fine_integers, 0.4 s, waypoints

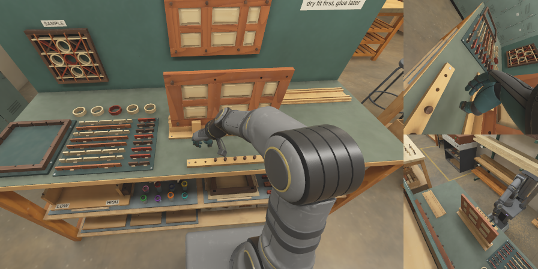R 468 102 929, 25 -22 -94, 37 92 -12, 23, tips 12 22 104, 20 57 105, 6 57 105. Base. Head -5 48. Camera 18 152 1493, 67 -6 -74, -9 -100 0
46773,10247,92943,5095,27935,-2526,2310,1243,2160,10418,2036,5731,10508,553,5729,10511,0,0,0,-864,8393

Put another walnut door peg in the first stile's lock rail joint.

43148,5908,90957,8271,30312,-101,2329,1252,2139,10421,2033,5737,10506,555,5736,10508,-6,17,0,-885,8392
